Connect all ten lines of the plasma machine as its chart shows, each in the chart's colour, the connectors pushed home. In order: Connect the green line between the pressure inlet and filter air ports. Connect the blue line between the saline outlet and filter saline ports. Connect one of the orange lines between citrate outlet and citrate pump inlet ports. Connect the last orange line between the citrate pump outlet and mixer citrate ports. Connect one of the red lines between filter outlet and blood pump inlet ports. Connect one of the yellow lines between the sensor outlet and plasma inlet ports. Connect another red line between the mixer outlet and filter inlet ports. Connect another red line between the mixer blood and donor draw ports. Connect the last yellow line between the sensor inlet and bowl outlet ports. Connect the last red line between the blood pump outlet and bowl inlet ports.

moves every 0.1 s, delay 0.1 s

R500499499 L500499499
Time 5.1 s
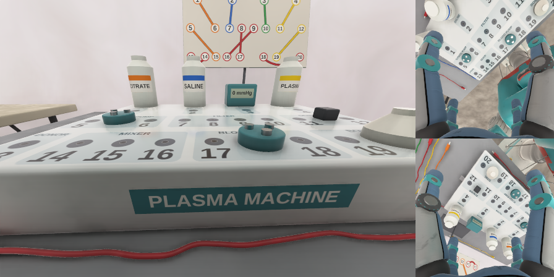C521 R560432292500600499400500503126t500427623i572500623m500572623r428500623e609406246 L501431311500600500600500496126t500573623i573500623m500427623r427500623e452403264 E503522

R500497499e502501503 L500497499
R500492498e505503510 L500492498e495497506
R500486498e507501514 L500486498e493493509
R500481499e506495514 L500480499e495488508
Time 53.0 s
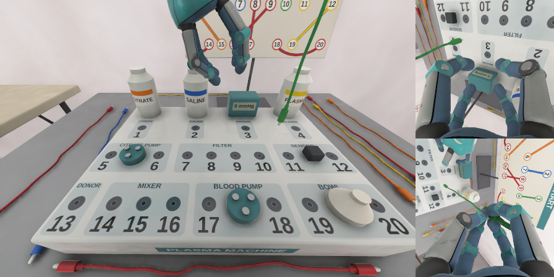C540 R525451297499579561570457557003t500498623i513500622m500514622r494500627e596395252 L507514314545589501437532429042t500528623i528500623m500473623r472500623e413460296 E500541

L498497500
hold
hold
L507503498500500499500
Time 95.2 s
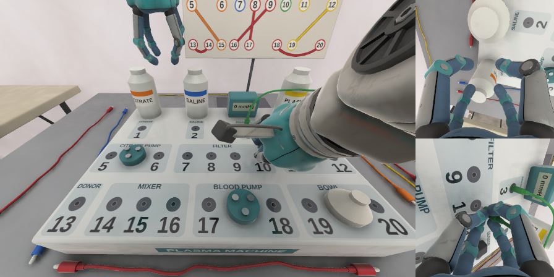C540 R527545295499580560570458557003t500498623i513500623m500514622r494500627e564450298 L477514338497597524580516442044t500528623i528500623m500471623r472500623e416444294 E500541

Ri480505488m495481489 L485499505505482497500
Ri480505488m495481489 L486499505504482497500
Ri480505487m495481489 L486499505504482496500
Ri480505487m495481489 L486499505505482496500e494496497
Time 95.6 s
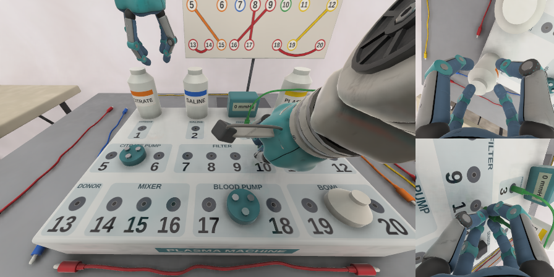C540 R527545295499580560570458557003t500498623i513500623m500514622r494500627e564450298 L470514341495596528593515467044t500528623i528500623m500471623r472500623e412443293 E500541

Ri480505487m495481489 L485498506505482497500
Ri480505488m495481489 L486498505504482497500
Ri480505488m495481489 L486498505504482496500
Ri480505488m495481489 L486499506505482496500
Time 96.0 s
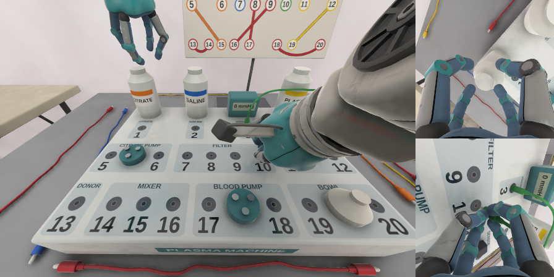C540 R527545295499580560570458557003t500498623i513500623m500514622r494500627e564450298 L464514344491594533599511495044t500528623i528500623m500471623r472500623e409442292 E500541

Ri480505487m495481489 L486499506505483496500
Ri480505487m495481489 L486498505505483495500
Ri480505488m495481489 L485498505505483494500
Ri480505488m495481489 L485499505506483493500
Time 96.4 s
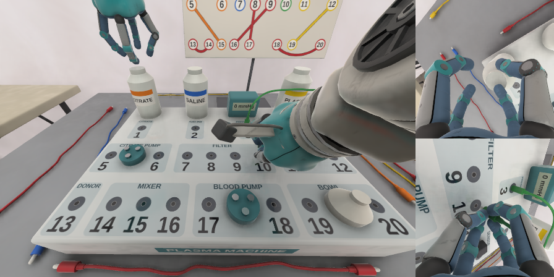C540 R527545295499580560570458557003t500498623i513500623m500514622r494500627e564450298 L457514347489592537597503522044t500528623i528500623m500471623r472500623e405442290 E500541

Ri480505488m495481489 L485499505506483493500
Ri480505487m495481489 L486499505506484493500
Ri480505488m495481489 L486498506506484494500
Ri480505488m495481489 L486499506505483494500
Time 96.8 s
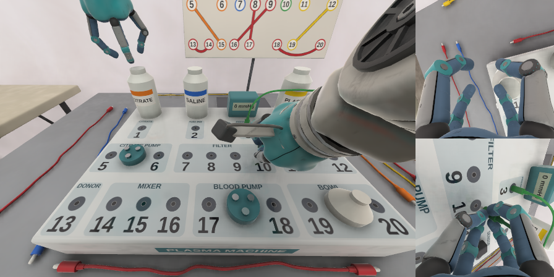C540 R527545295499580560570458557003t500498623i513500623m500514622r494500627e564450298 L451514349488590543588490546044t500528623i528500623m500471623r472500623e400443288 E500541

Ri480505488m495481489 L486499505505483493500
Ri480505488m495481489 L486498505506484493500
Ri480505488m495481489 L486498505506484493500
Ri480505488m495481489 L486499505506484493500e494501497
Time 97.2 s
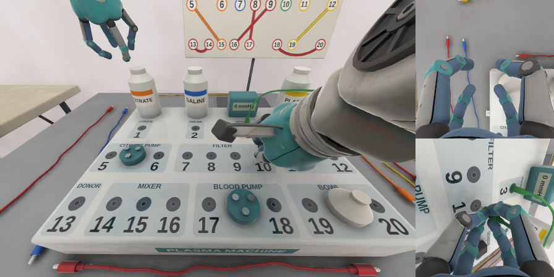C540 R527545295499580560570458557003t500498623i513500623m500514622r494500627e565450298 L445514352486587547572477565044t500528623i528500623m500471623r472500623e397444287 E500541

Ri480505488m495481489 L487501505506485493500e494501497
Ri480505488m495481489 L489503504506485492500
Ri480505488m495481489 L491507503506485492500
Ri480505488m495481489 L493510502506486491500
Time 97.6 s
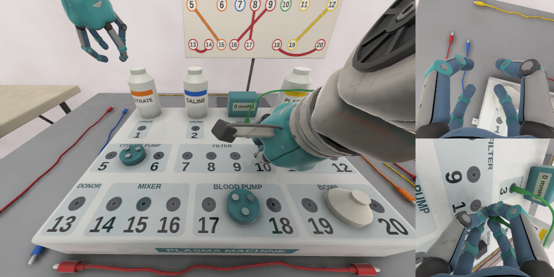C540 R527545295499580560570458557003t500498623i513500623m500514622r494500627e564450298 L439515355485585551552463577044t500528623i528500623m500471623r472500623e393445286 E500541

Ri480505488m495481489 L493512502506486490500
Ri480505488m495481489 L493512502506485490500
Ri480505488m495481489 L493513502507485490500
Ri480505488m495481489 L493513502507485490500
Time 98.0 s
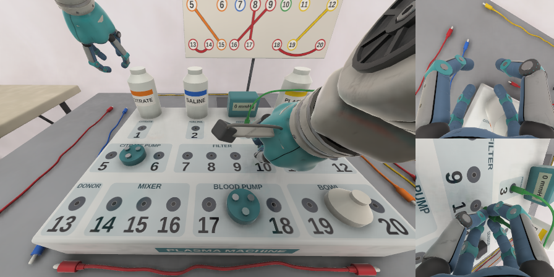C540 R527545295499580560570458557003t500498623i513500623m500514622r494500627e565450298 L436521356485582556527449582044t500528623i528500623m500471623r472500623e391451285 E500541

Ri480505488m495481489 L493512502506486490500
Ri480505488m495481489 L494512502506486490500
Ri480505488m495481489 L494513502506486490500
Ri481505488m495481489 L494513502506486489500
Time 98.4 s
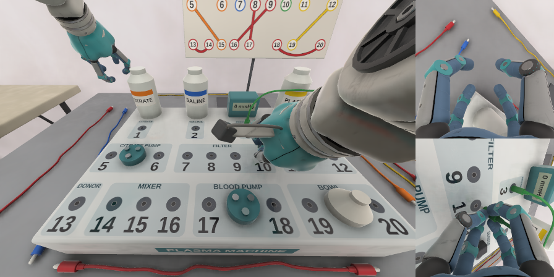C540 R527545295499580560570458557003t500498623i513500623m500514622r494500627e564450298 L433527358485579560501439580044t500528623i528500623m500471623r472500623e388457285 E500541

Ri481505488m495481489 L493513502506486488500e495513498
Ri480505488m495481489 L493512501506487488500
Ri480505488m495481489 L493512501506487488500
Ri481505488m495481489 L493513502506487487500
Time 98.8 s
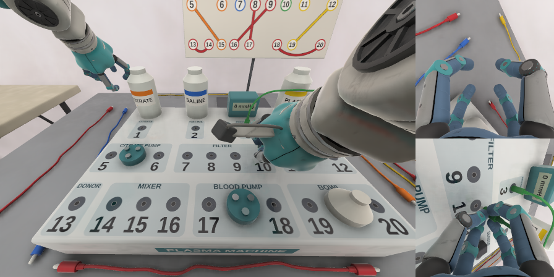C540 R527545295499580560570458557003t500498623i513500623m500514622r494500627e564450298 L430533359486576564474435571044t500528623i528500623m500471623r472500623e386463283 E500541

Ri481505488m495481489 L494511502506489489500
Ri481505488m495481489 L497505501503494494500
Ri481505488m495481489
Ri481505488m495481489
